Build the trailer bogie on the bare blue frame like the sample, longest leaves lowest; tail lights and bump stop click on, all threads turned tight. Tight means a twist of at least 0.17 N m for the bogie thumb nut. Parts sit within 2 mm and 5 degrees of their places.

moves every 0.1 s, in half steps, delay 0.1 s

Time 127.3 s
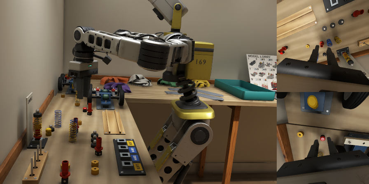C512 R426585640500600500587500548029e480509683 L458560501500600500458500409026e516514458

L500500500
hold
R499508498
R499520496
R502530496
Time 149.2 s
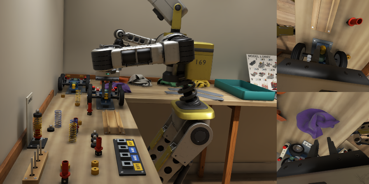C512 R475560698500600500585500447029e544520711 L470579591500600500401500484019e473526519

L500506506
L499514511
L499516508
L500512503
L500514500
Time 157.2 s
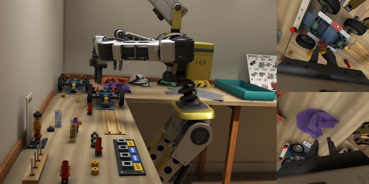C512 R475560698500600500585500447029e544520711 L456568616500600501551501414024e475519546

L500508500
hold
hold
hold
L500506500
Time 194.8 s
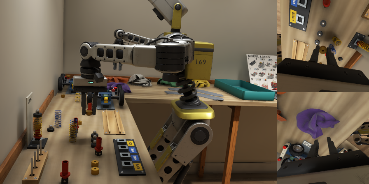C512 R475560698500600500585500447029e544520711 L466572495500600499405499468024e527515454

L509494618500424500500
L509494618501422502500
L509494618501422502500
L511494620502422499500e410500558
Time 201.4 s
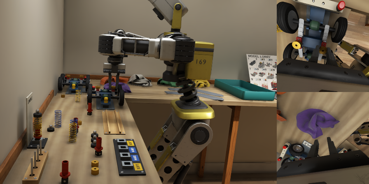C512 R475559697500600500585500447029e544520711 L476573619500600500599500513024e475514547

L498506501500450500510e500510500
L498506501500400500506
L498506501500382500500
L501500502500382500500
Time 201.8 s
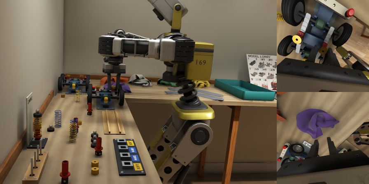C512 R475560698500600500585500447029e544521711 L475574619500600500588500548030e475515547

L502500499500380500500
L500500500500380500500
L500500500500380500500
L500500500500380500500
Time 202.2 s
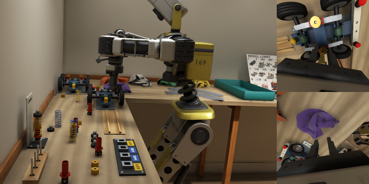C512 R475559698500600500585500447029e544521711 L475574619500600500518500598030e475515547

L500500500500380500500
L500500500500380500500e500510497
L500500500500380500500
L500500500500380500500
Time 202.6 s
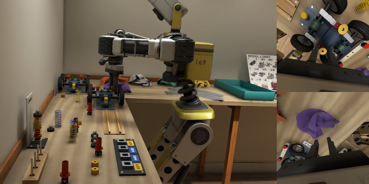C512 R475559698500600500585500447029e544520711 L476574619500600500434500575030e475515547

L500500500500382500500
L500500500500382500500
L500500500500380500500
L500500500500380500500
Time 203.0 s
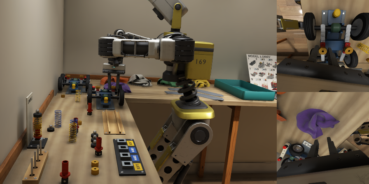C512 R475560698500600500585500447029e544520711 L476574619500600500400500496030e475516547

L500500500500380500500
L500500500500380500500
L500500500500380500500
L500500500500380500500
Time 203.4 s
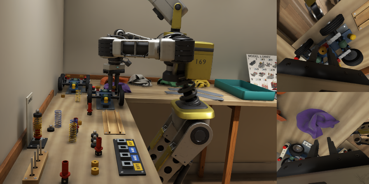C512 R475559698500600500585500447029e544520711 L476574619500600500441500419030e475516547

L500500500500380500500
L500500500500380500500
L500500500500380500500
L500500500500380500500
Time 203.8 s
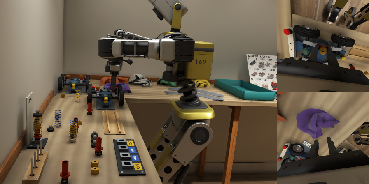C512 R475559698500600500585500447029e544520711 L475574619500600501538501407030e475517547

L500500500499382498500
L500500500499390498500e501512502
L500500500500430500500
L500500500500474500500
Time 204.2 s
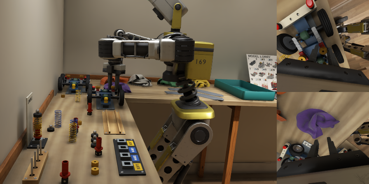C512 R475560698500600500585500447029e544520711 L475574619500600500591500459030e475518547

L500500500
hold
L500500500500510500470
L500500500500550500500
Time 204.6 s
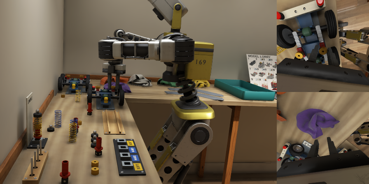C512 R475559698500600500585500447029e544520711 L475574619500600500595500470030e475519547

L500500500501594502500
L500500500501616502500
L500500500500620500500
L500500500500620500500
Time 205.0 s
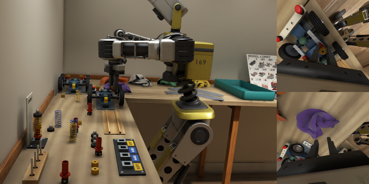C512 R475559698500600500585500447029e544520711 L476574619500600500553500415024e475517547

L500500500500620500500
L500500500500620500500
L500500500500620500500
L498500501500620500500
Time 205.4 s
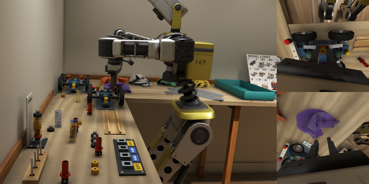C512 R475559698500600500585500447029e544520711 L476574619500600500477500403024e475517547

L498500501500620500500
L498500501500620500500
L498500501500620500500
L500500500500620500500
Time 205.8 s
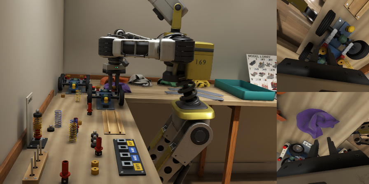C512 R475559698500600500585500447029e544520711 L476574619500600500410500457024e475516547

L500500500500620500500
L500500500500618500500
L500500500500618500500
L500500500500620500500
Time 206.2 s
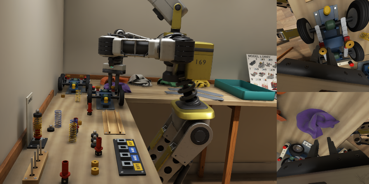C512 R475559698500600500585500447029e544520711 L476574619500600500415500553024e475515547

L500500500500620500500
L500500500500620500500
L500500500500620500500
L500498500500620500500
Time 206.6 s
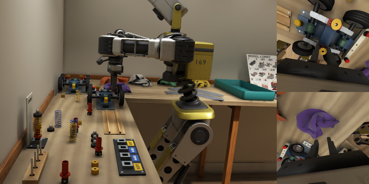C512 R475560698500600500585500447029e544520711 L476574619500600500478500598024e475515547

L500498500500620500500
L500498500500620500500
L500498500500620500500
L500498500500620500500
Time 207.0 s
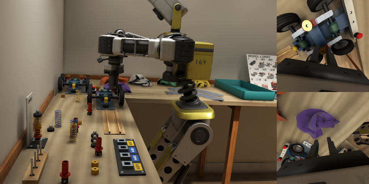C512 R475560698500600500585500447029e544520711 L476574619500600500571500570024e475514547

L500498500500612500500
L500498500500570500500
L500498500500526500500
hold
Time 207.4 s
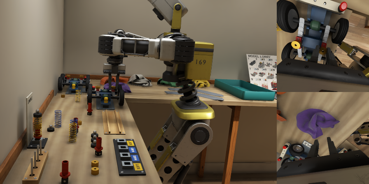C512 R475559698500600500585500447029e544520711 L476574619500600500599500513024e475514547

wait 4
L500496500
hold
hold
L500496500500450500510
L500496500500400500506e500506497
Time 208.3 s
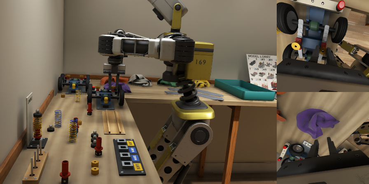C512 R475560698500600500585500447029e544520711 L476574619500600500596500527029e475514547

L500498500500382500500
L499502498499380498500
L500502500500380500500
L502500499500380500500
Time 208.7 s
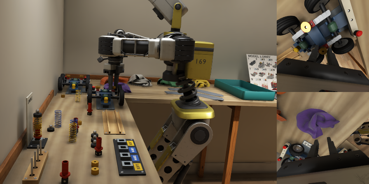C512 R475560698500600500585500447029e544520711 L475574619500600500540500592030e475515547

L502500499502380499500
L500500500502380499500
L500500500500380500500
L500500500500380500500
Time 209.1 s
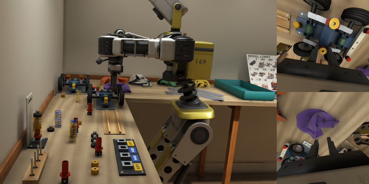C512 R475560698500600500585500447029e544520711 L476574619500600500453500588030e475515547

L500500500500380500500
L500500500500380500500
L500500500500380500500
L500500500500382500500
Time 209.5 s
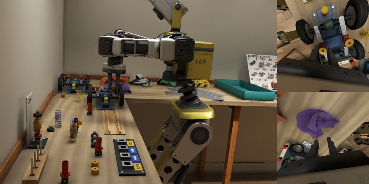C512 R475560698500600500585500447029e544520711 L475574619500600500402500517030e475515547

L500500500500382500500
L500500500500380500500
L501500502500380500500
L500500500500380500500
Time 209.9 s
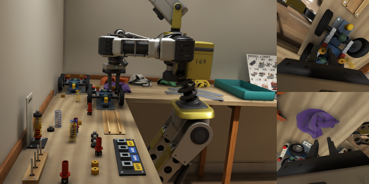C512 R475560698500600500585500447029e544520711 L476574619500600500418500443030e475515547

L500500500500380500500e500508500
L500500500500380500500
L500500500500380500500
L500500500500380500500
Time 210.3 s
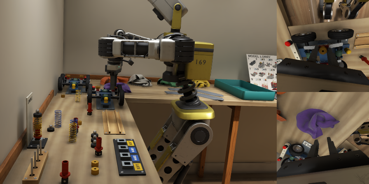C512 R475560698500600500585500447029e544520711 L476574619500600500494500400030e475516547

L500500500500380500500
L500500500500380500500
L500500500500382500500
L500500500500390500500
